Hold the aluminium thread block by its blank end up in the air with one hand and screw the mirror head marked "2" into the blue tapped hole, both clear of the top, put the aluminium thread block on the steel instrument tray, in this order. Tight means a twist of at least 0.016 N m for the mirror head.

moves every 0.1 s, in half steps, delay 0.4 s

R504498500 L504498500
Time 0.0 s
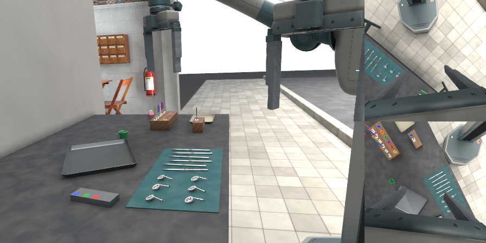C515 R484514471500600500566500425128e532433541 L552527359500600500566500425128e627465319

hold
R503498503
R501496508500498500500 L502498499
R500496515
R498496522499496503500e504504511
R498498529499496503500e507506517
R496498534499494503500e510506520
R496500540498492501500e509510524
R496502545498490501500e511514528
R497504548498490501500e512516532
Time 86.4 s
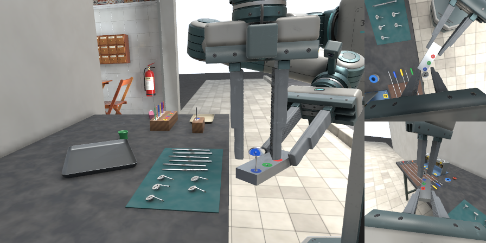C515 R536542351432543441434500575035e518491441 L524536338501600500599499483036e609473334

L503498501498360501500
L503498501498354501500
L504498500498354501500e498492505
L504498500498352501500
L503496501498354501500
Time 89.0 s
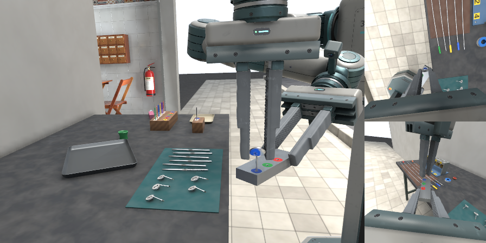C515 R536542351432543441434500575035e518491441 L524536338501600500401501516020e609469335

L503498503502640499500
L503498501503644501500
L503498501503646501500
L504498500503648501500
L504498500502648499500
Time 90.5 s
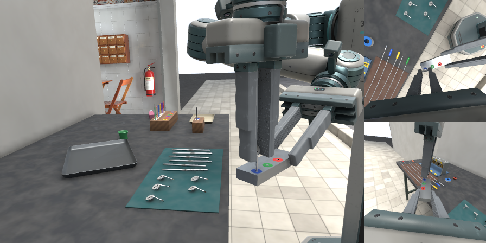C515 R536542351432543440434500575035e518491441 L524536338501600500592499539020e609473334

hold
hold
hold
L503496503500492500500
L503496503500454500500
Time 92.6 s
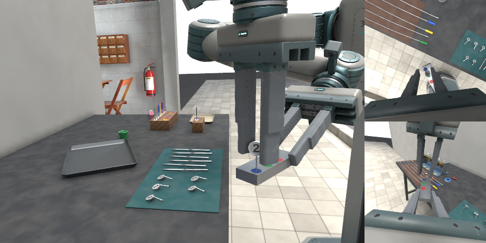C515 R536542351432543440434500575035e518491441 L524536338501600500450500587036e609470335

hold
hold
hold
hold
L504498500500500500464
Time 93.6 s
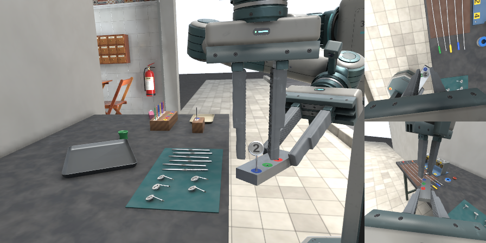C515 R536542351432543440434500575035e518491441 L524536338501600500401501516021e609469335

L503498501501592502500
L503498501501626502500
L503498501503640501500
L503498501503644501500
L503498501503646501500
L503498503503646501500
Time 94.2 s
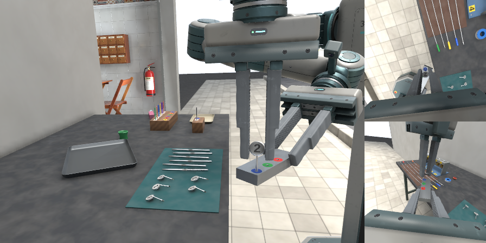C515 R536542351432543440434500575035e518491441 L524536338501600500407501536020e609469335

L503498503503648501500
L505498502502646499500
L503498501502646499500
L503498501502646499500
L503498501502648499500
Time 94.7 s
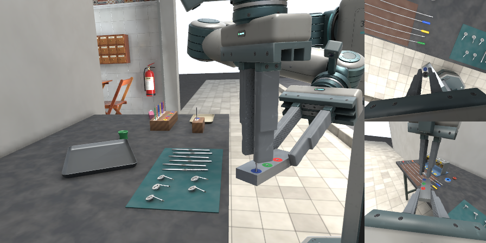C515 R536542351432543441434500575035e518491441 L524536338501600500471500596020e609471334

L505498502502648499500
L505498502502644499500
L505498502502626499500
L503498501502600499500
L503498501501564497500
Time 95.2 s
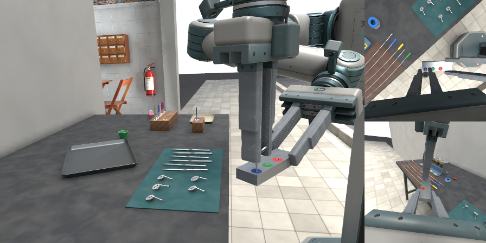C515 R536542351432543441434500575035e518491441 L524536338501600500576500565020e609472334

L503498501501532497516
hold
hold
hold
L504498500500492500500
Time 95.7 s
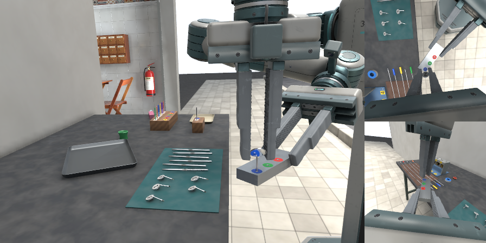C515 R536542351432543440434501575035e518491442 L524536338500600500599500488020e609473334

L503498501498454501500
L503498501498408501500
L503496501498374501500
L503496503498360501500
L503498501498356501500
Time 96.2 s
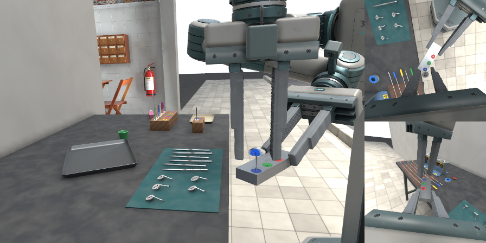C515 R536542351432543441434500575035e518491441 L524536338502600500599499484036e608473335

L503498501498354501500
L503498501500352500500
L503498503500352500500
L503498503498354501500e498492505
L503498501498354501500
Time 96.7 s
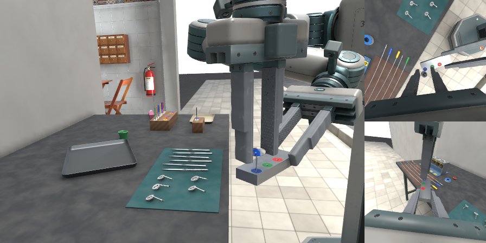C515 R536542351432543441434500575035e518491441 L524536338501600500581499559036e609473334

L503498501498354501500
L503498501498352501500
L504498500498354501500
L503496501498356501500
L503496501500374500500
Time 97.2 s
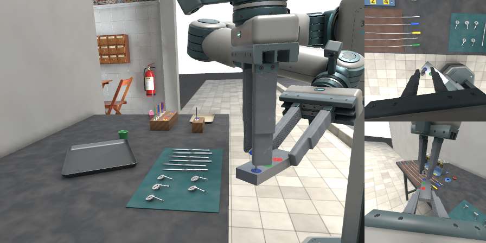C515 R536542351432543441434500575035e518491441 L524536338501600500489500599036e609471334

L503498501500398500500
L503498501500436500500
hold
hold
hold
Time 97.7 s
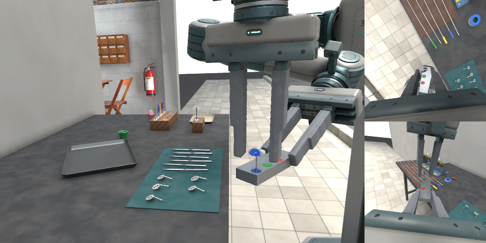C515 R536542351432543441434500575035e518491441 L524536338500600500410500543036e609469334

hold
L505498502500500500464
hold
hold
L503498501
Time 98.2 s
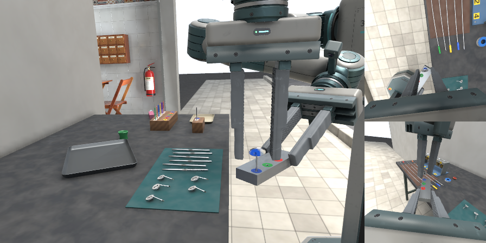C515 R536542351432543441434500575035e518491441 L524536338500600500401500516036e609469334

L503498501500508500500
L503498501500546500500
L503498501500590500500
L503498501500626500500
L503500501502640499500
L503500501503646501500
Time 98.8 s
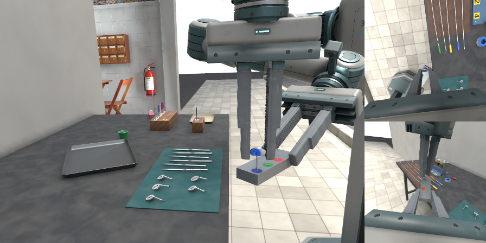C515 R536542351432543440434500575035e518491441 L524536338501600500401500517020e609469334

L503498501503646501500
L504498500501646502500
L505498502501646502500
L505498502502646499500
L503498503502648499500
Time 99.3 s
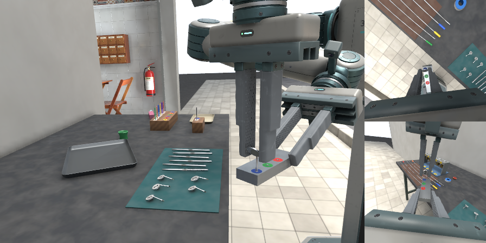C515 R536542351432543441434500575035e518491441 L524536338501600500443500582020e609471335

L503498501502648499500
L503498501502648499500
L503498501502646499500
L504498500502642499500
L504498500502626499500
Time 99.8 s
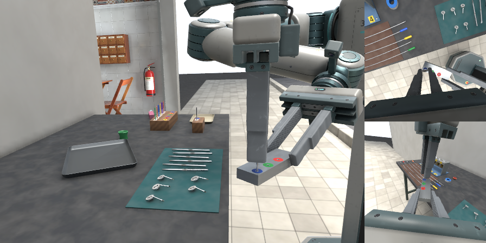C515 R537542351432543440434500575035e518491441 L524536338501600500543500590020e609472334

L504498500502602499500
L503498501502564499500
L503498501500532500516
hold
hold
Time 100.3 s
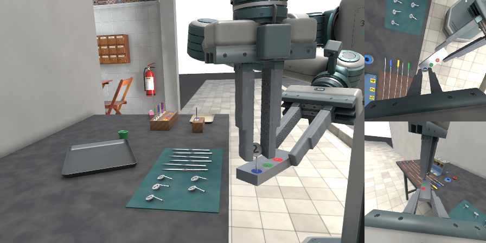C515 R536542351432543441434500575035e518491441 L524536338501600500598499520020e609473334

hold
L503496503500492500500
L503496503499454498500
L503498503499408498500
L503498501500374500500
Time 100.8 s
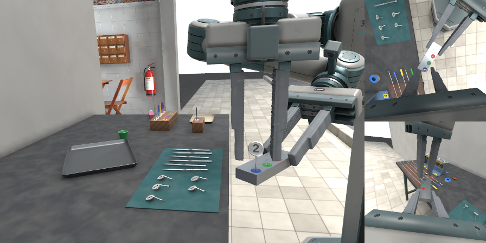C515 R536542351432543441434501575035e518491441 L524536337501600500599499483036e609474334

L503498501498358501500
L504498500498356501500
L504498500498354501500
L503498501498354501500e494494507
L503498501498352501500
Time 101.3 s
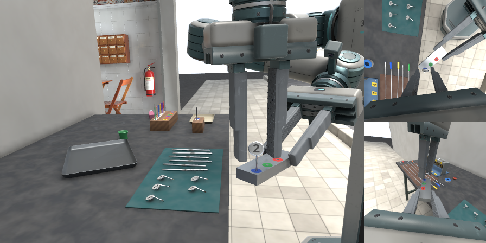C515 R536542351432543441434500575035e518491441 L524536338502600500597498522036e609473334

L501498504500354500500
L503498501498354501500
L503498501498354501500
L503496501498352501500
L503496501500352500500
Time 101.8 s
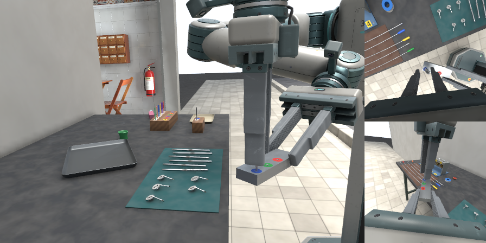C515 R536542351432543441434500575035e518491441 L524536338501600500530499595036e609472334

L503496501500356500500
L503498501500374500500
L503498503498400501500
L503498503498436501500
hold
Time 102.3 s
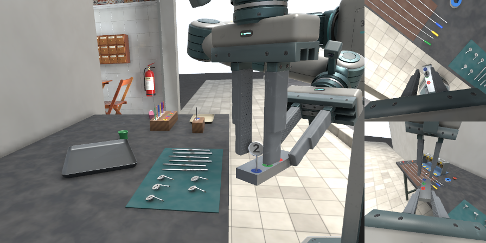C515 R536542351432543441434500575035e518491441 L524536338501600500433500574036e609470334

hold
hold
hold
L503498501500500500464
hold
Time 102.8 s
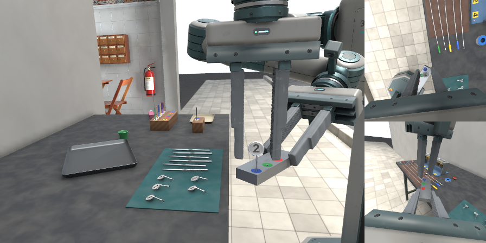C515 R536542351432543441434500575035e518491441 L524536338500600500401500517036e610469334

hold
hold
L504498500500508500500
L504498500500546500500
L504498500502592499500
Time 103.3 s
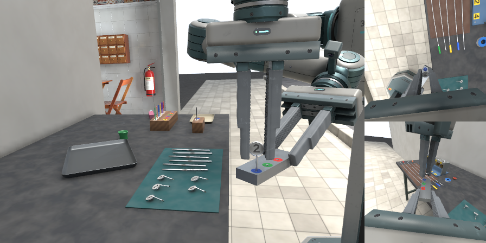C515 R536542351432543441434500575035e518491441 L524536338500600500401500516020e609469334

L503498501502626499500
L503498501502640499500
L503498501501644502500
L503498501501646502500
L504498500503648501500
L503498501502648499500
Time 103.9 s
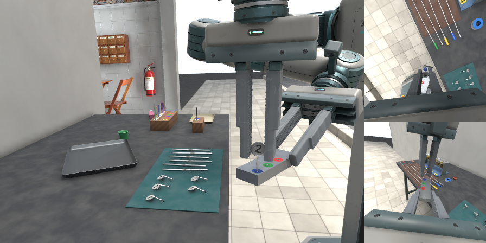C515 R536542351432543440434500575035e518491441 L524536338501600500415501553020e609470334

L503498501502646499500
L503498503502646499500
L503498503502646499500
L503498503502646499500
L504498500502646499500
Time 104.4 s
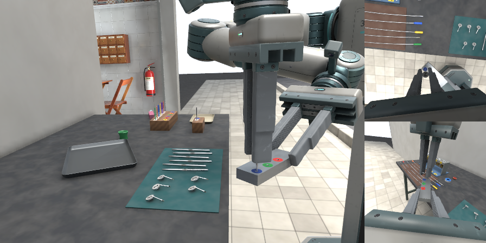C515 R536542351432543441434500575035e518491441 L524536337501600500503500600020e609472334

L504498500502644499500
L504498500502626499500
L503498501502602499500
L503498503502564499500
L503498503502532499516
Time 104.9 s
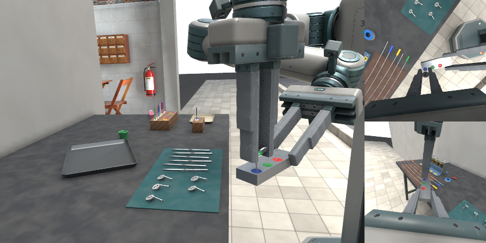C515 R536542351432543441434500575035e518491441 L524536338501600500587499548020e609473334

hold
hold
hold
L503498501498494501500
L503498501498454501500
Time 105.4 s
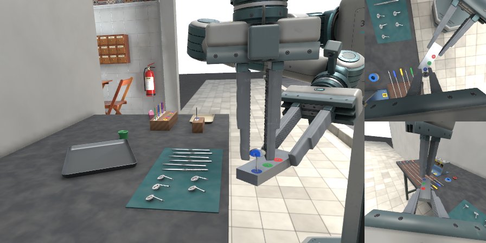C515 R536542351432543440434501575035e518491442 L524536338501600500599499484025e609474334

L503496501498410501500
L503496501500374500500
L503496501500358500500
L503498501500354500500e494494507
L503498501497354499500
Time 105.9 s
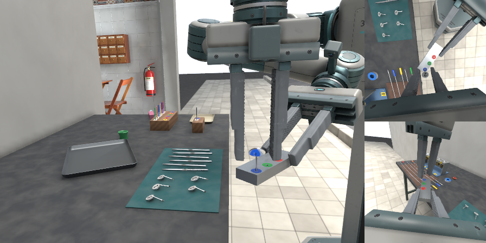C515 R536542351432543441434500575035e518491441 L524536338501600500600499495036e609474334

L503498501497354499500
L503498503498354501500
L503498501498352501500
L504498500498352501500
L504498500498354501500
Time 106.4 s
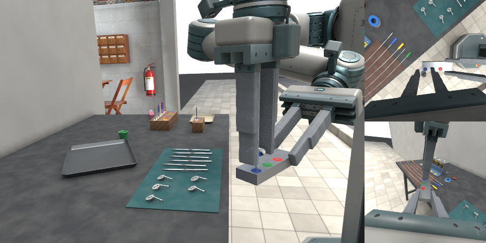C515 R536542351432543441434500575035e518491441 L524536337501600500558499581036e609472334

L503498503498354501500
L503498501498354501500
L503498501500356500500
L503498501500374500500
L503498501500398500500
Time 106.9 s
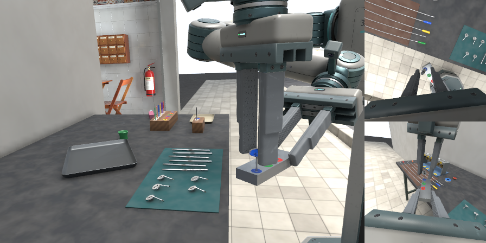C515 R536542351432543441434500575035e518491441 L524536338501600500469500595036e609471334

L503496501500436500500
hold
hold
hold
hold
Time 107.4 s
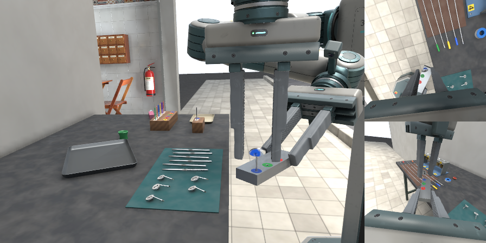C515 R536542351432543441434500575035e518491441 L524536338501600501405500530036e609470334

L503498501498500501464
hold
hold
L503498503500500500500
L503500503500508500500
L503500503500546500500
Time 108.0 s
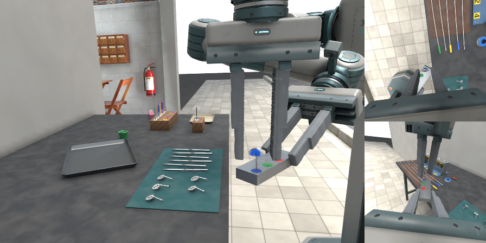C515 R536542351432543440434500575035e518491441 L524536338501600500401500516023e609470334

L503498501502592499500
L503498501502626499500
L503498501503640501500
L504498500501644502500
L504498500503646501500
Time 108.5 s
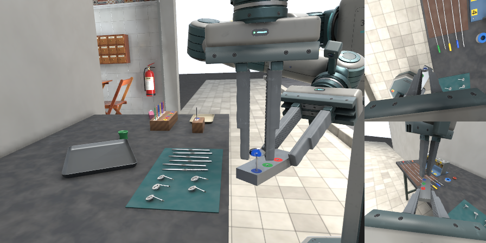C515 R536542351432543441434500575035e518491441 L524536338501600500404501529020e609470334

L505498502503646501500
L503498503502646499500
L503498503502640499500
L503498501502630499500
L503498501502606499500
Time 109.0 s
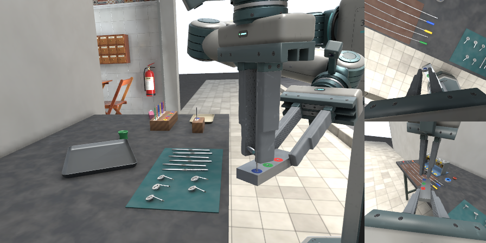C515 R536542351432543440434500575035e518491441 L524536338501600500462500592020e609471334

L504498500502580499500
L504498500502552499500
L505498502502534499500
L504498500502522499500
L503498501500518500500
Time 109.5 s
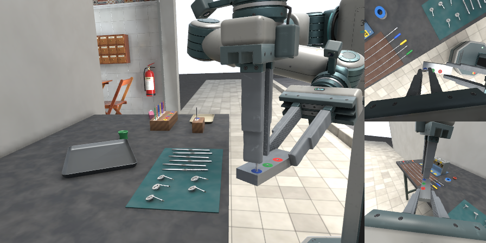C515 R536542351432543441434500575035e518491441 L524536338501600500558500581020e609473334

L503498501500516500500
L503498501500514500500
L505498502502512499500
L505498502502508499500
L504498500502506499500
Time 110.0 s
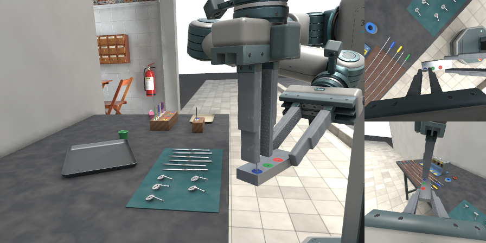C515 R536542351432543441434500575035e518491441 L524536338501600500575499566020e609473334

L503498501500506500500
hold
L503498501499506498500
L504498500499508498500
L504498500500512500500
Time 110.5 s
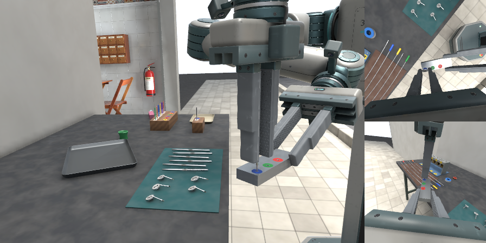C515 R537542351432543440434500575035e518491441 L524536338501600500580499560020e609473334

L504498500500514500500
L503498501500498500500
hold
hold
hold
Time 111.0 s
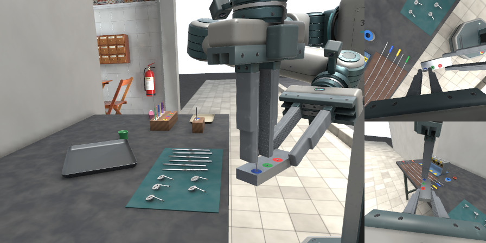C515 R536542351432543441434500575035e518491441 L524536338501600500583499556020e609473334

hold
L503498501500504500500
L503498501500510500500
L503498501500510500500
L503498501500506500524
hold
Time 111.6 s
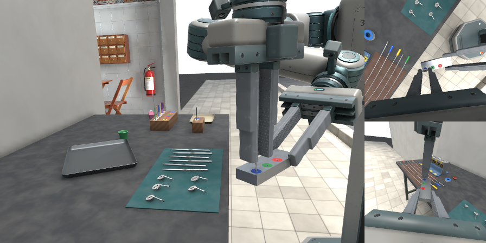C515 R536542351432543441434500575035e518491441 L524536338501600500582499557020e609473334

hold
hold
R503498501500500500500
L505490502
L505482502
